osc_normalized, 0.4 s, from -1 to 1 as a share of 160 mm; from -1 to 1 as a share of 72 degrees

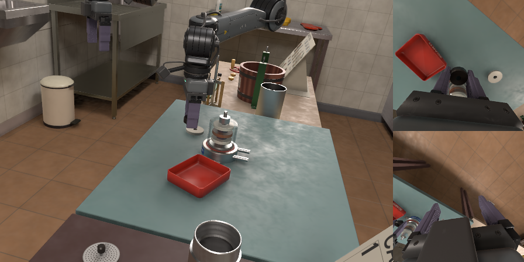R 370 -212 240, 0 0 -100, -50 -87 0, 94. L 423 150 111, -1 0 -100, -82 -57 0, 38. Camera 1213 515 492, -83 -36 -43, -45 89 12

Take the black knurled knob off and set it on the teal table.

[0.000, 0.000, 0.000, 0.000, 0.000, 0.000, -1.00, 0.060, -0.063, -0.474, -0.004, 0.000, -0.290, 1.00]
